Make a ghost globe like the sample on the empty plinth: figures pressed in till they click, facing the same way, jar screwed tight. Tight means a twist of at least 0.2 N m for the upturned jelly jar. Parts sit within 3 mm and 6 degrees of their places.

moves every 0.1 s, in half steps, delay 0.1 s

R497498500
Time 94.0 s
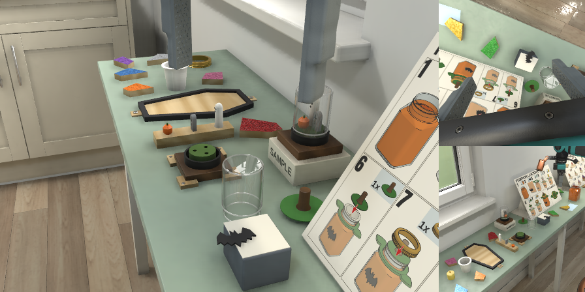C529 R504530330500600500421500561110

E496510
E485534
E470567
E456600
E446622
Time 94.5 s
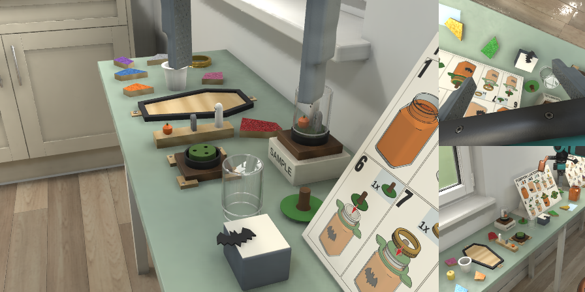C529 R504530330500600500421500561110

E443629
E448619
E459592
E475557
hold
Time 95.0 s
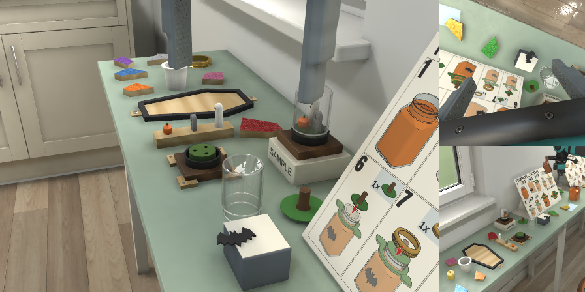C529 R504530330500600500421500561110

hold
hold
hold
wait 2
R493504520504502495460
R489512544507504492460
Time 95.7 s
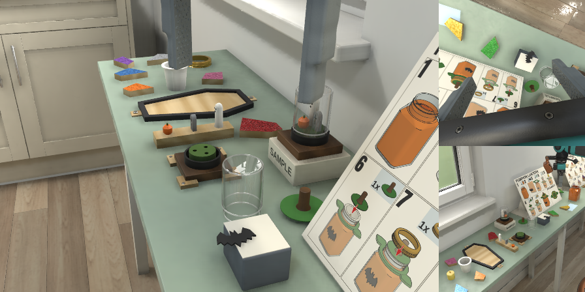C529 R504530330500600500421500561110

R480522576510506490460
R474530599511508489460
R470536616513508487474
R469540626513508487500
R469542631514506488500
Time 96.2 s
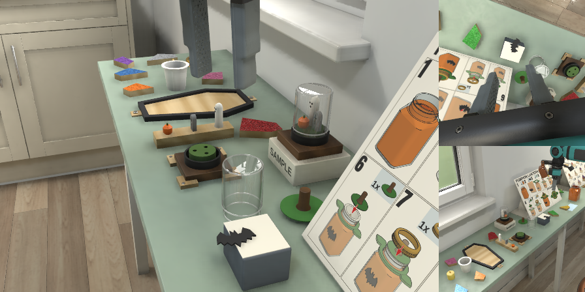C529 R500536347507600506424501565040

R469542632514506488500
R467542632514506488500
R465542633513508488500
R465542631513508488500
R467542632515508486500
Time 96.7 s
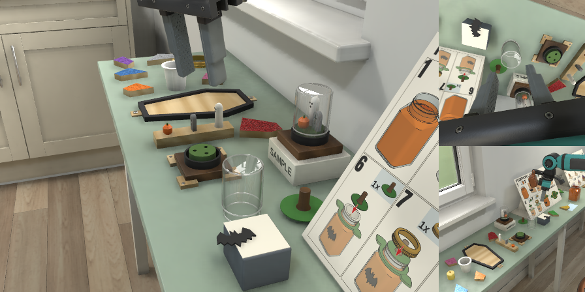C529 R494545373515598513427502568040

R468542632514506486500
R467542633516506487500
R466540633514506489500
R467542633514508489500
R468542633514508488500
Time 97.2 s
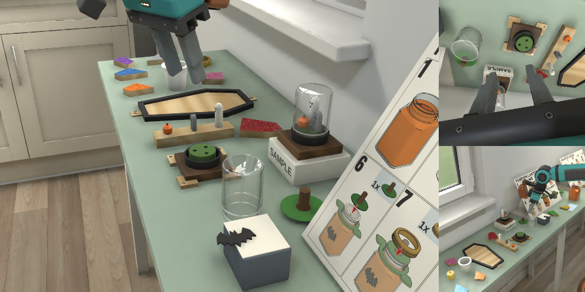C529 R488554399524595520431502572040

R468542632514508488500
R467546630514506488500
R470550626514506488500
R472556611513506488500
R478560592513506488500
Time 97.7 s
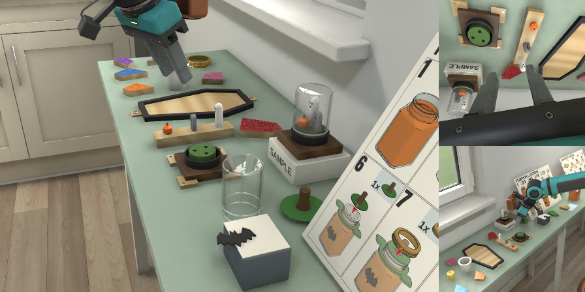C529 R482563425533591526435502576040

R487554562513506488500
R493542536513506487500
R497526516
R496510505507502495500
hold
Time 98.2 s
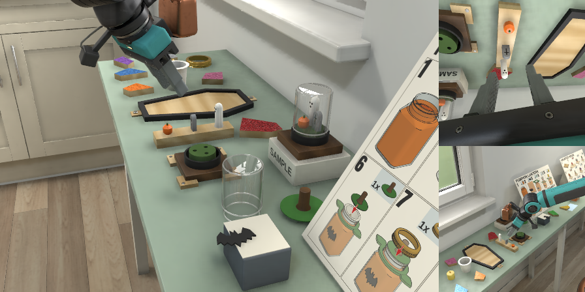C529 R480573436541586531438501579040

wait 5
R500496497
hold
hold
R492520497500500500494
R485546496
